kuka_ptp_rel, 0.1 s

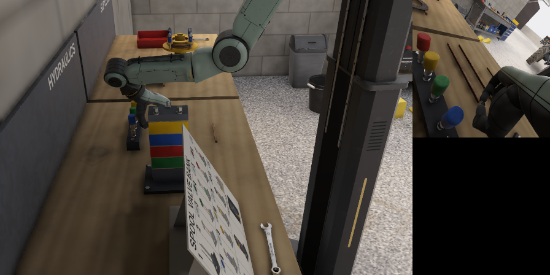R joints 17 22 61 -26 -109 133, 479 -222 75, 0 0 -100, -89 -46 0, 1, tips 22 42 128, 24 69 130, 8 54 76, -13 52 68. Torso joints 833. Base. Camera 516 997 733, -15 -85 -50, -98 17 1

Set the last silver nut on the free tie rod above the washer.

PTP_REL {A1 0.03, A2 -0.42, A3 0.88, A4 -0.05, A5 -0.28, A6 -0.18}
GRIP(0.0)
SET_base({forward -11.2, left 0.0, turn_left 0.31})
